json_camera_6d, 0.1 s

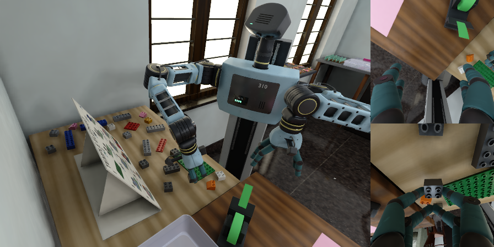R 48 190 779, 26 77 58, -24 -53 82, 25, tips 19 -19 130, 19 22 131, -19 6 127, -19 -4 126. L 283 127 660, -8 84 53, -96 -20 17, 112, tips 19 66 131, 19 -66 131, -19 -66 131, -19 66 131. Base. Camera 624, 8 -84 -53
{"right": {"position": [0.048, 0.190, 0.779], "rotation": [-0.936, 0.349, -0.046, -0.236, -0.528, 0.816], "gripper": 0.025, "thumb": [0.019, -0.019, 0.130], "index": [0.019, 0.022, 0.131], "middle": [-0.019, 0.006, 0.127], "ring": [-0.019, -0.004, 0.126]}, "left": {"position": [0.283, 0.127, 0.660], "rotation": [-0.251, 0.502, -0.828, -0.965, -0.197, 0.173], "gripper": 0.112, "thumb": [0.019, 0.066, 0.131], "index": [0.019, -0.066, 0.131], "middle": [-0.019, -0.066, 0.131], "ring": [-0.019, 0.066, 0.131]}, "base": [0.000, 0.000, 0.000]}

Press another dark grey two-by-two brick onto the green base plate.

{"right": {"position": [0.039, 0.150, 0.824], "rotation": [-0.903, 0.407, -0.136, -0.354, -0.527, 0.773], "gripper": 0.010, "thumb": [0.019, 0.006, 0.119], "index": [0.019, -0.017, 0.110], "middle": [-0.019, -0.017, 0.111], "ring": [-0.019, 0.018, 0.111]}, "left": {"position": [0.283, 0.126, 0.660], "rotation": [-0.251, 0.502, -0.828, -0.965, -0.196, 0.174], "gripper": 0.112, "thumb": [0.019, 0.066, 0.131], "index": [0.019, -0.066, 0.131], "middle": [-0.019, -0.066, 0.131], "ring": [-0.019, 0.066, 0.131]}, "base": [0.000, 0.000, 0.000]}
